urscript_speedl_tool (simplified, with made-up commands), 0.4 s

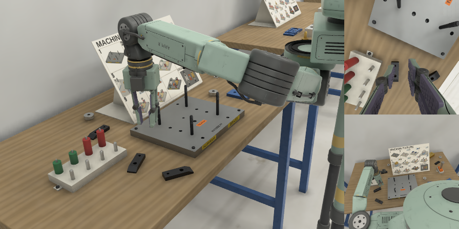R -98 463 897, 1 100 0, 97 -1 -23, 26. Base. Camera 581, -3 45 89, 100 6 0

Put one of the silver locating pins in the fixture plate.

speedl(in_tool([-0.031, -0.103, 0.019, -0.01, 0.01, -1.38]), a=5)
rq_move(199)
set_base([0.000, 0.000, 0.000])
